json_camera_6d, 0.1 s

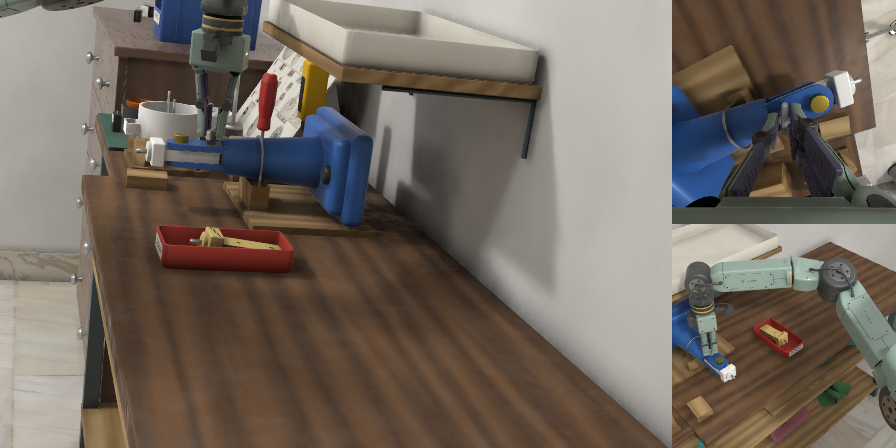R -197 -158 1705, -13 95 27, -98 -16 8, 13. Camera 471, 13 -95 -27
{"arm": {"position": [-0.197, -0.158, 1.705], "rotation": [-0.122, 0.257, -0.959, -0.984, -0.156, 0.083], "gripper": 0.013}}

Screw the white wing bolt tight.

{"arm": {"position": [-0.198, -0.158, 1.703], "rotation": [-0.210, 0.234, -0.949, -0.969, -0.182, 0.169], "gripper": 0.000}}
